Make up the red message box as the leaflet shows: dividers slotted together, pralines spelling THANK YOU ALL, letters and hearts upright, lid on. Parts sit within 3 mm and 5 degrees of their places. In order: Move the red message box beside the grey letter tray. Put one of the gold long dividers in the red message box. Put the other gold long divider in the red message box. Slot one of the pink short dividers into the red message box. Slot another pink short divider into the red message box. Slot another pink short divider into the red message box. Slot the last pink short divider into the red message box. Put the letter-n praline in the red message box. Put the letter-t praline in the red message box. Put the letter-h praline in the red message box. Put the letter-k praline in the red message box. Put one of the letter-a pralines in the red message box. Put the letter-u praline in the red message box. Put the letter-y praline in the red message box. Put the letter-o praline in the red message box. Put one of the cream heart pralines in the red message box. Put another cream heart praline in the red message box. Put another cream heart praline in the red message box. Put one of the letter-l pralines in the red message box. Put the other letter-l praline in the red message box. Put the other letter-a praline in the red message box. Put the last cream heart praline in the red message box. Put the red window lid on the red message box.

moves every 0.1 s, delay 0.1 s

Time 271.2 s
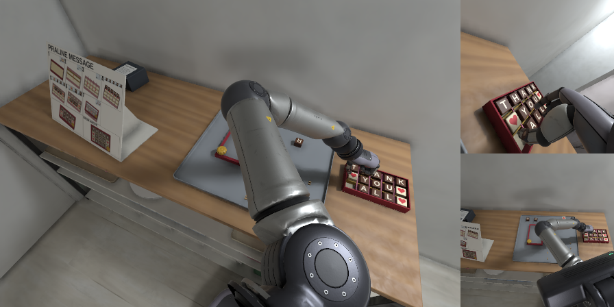C552 R602638341519598497597480484028t512511604i513567606m506537562r491534555e508563327 E454552

R483499545500467504500
R483499546500466504500
R483499546500466504500
R482499546499466504500
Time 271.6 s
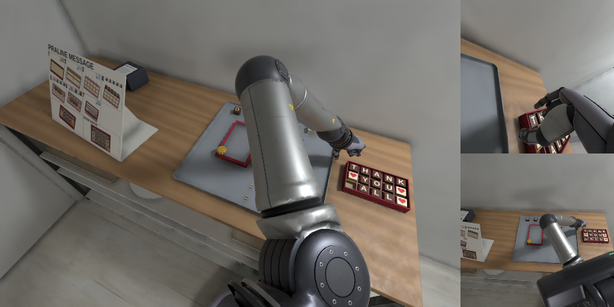C552 R595638358514599503596486526028t512511604i513567606m506537562r491534555e515551326 E454552

R482498546499466504500
R482498546499466503500
R483498546498466503500
R484499546498466503500
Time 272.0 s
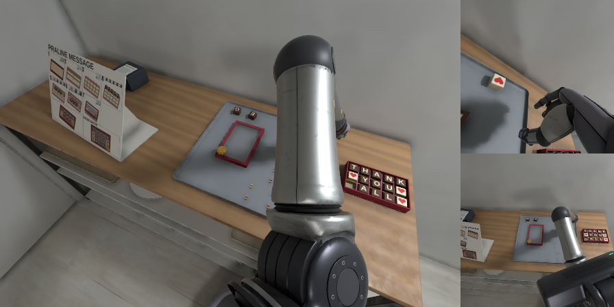C552 R589638376508600506576490564028t512511604i513567606m506537562r491534555e529542323 E454552

R485499542498469503500
R486500537498472502500
R488504529498478501500
R491509522499484501500
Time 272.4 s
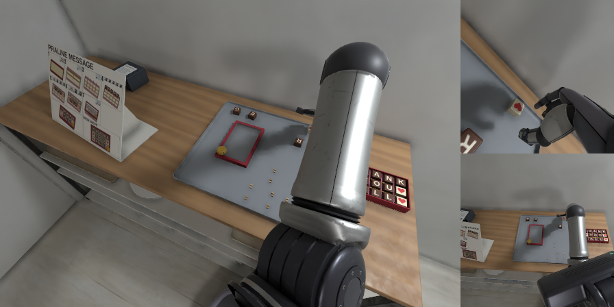C552 R583638391503600504547495588028t512511604i513567606m506537562r491534555e547543320 E454552

R494511514499489501500
R497510509500493501500
R498506504
R499503502500498500500
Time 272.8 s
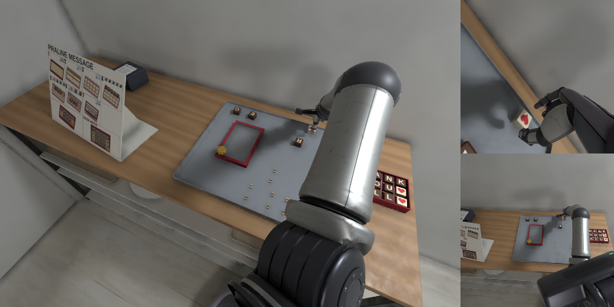C552 R581642396501600503534497594028t512511604i513567606m506537562r491534555e556551319 E454552

hold
R499500500
hold
hold
hold
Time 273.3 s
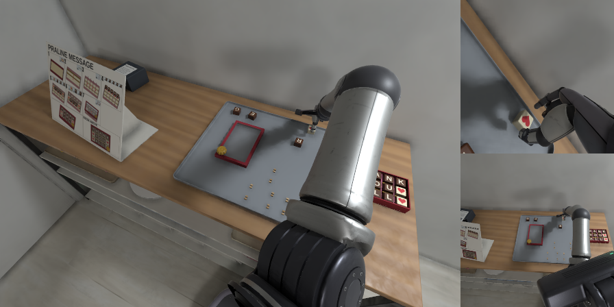C552 R581643397501600503534497594028t512511604i513567606m506537562r491534555e556551319 E454552

R500505498t500505500i500494499
R500510498
R500510498t500505500i500494500
R500506499t500504500i500496500
R500502499t500504500i500496500
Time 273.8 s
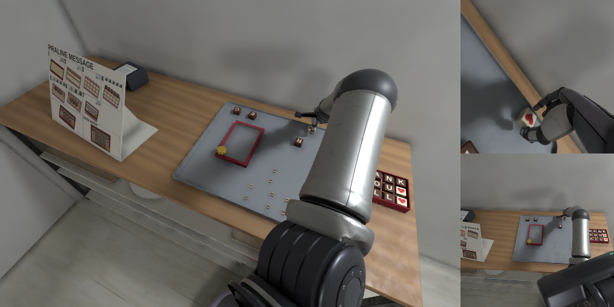C552 R581646397501600503534497594021t512516604i513562605m506537562r491534555e556553319 E454552

Rt500504500i500495500
Rt500504500i500495500
Rt500504500i500498500
R499498499t500503499i500497499
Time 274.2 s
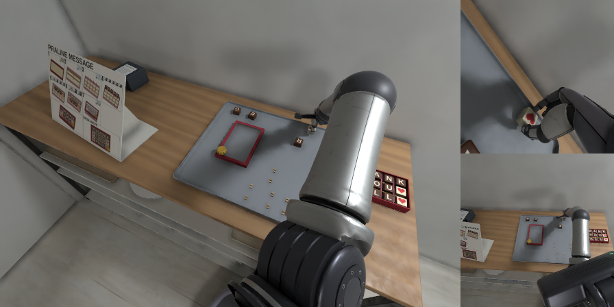C552 R582647397501600503534497594015t512519605i513557606m506537562r491534555e556554320 E454552

R499496499t501505499i501495499m500500498r500500498
R499492499t501506499i501493499m500500497
R499487499i501494499r500500497
R499478499t500506499m500500497
R500472498500501500500r500500498
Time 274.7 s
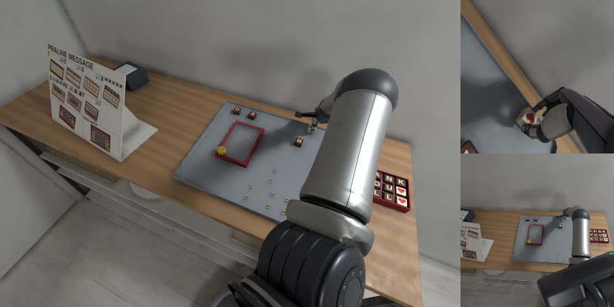C552 R581644396501600503534497594014t513520605i513557606m506537559r491534553e556552319 E454552

R500477498
R500488498500501500500
Rm500500499r500501499
hold
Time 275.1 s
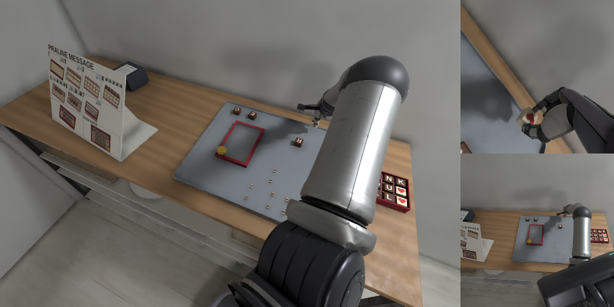C552 R582637396501600503535497594014t512520605i513557606m506537557r491534551e556547318 E454552

hold
R500494496500505500500
R501491492500512500500
R502491485500521500500
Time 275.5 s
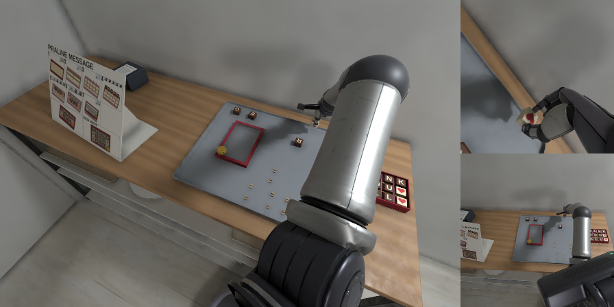C552 R582636396501600503538497592014t512520605i513557606m506537557r491535551e552545318 E454552

R503495480500528499500
R504498477500533499500
R505499476500536499500
R506500475500537500500
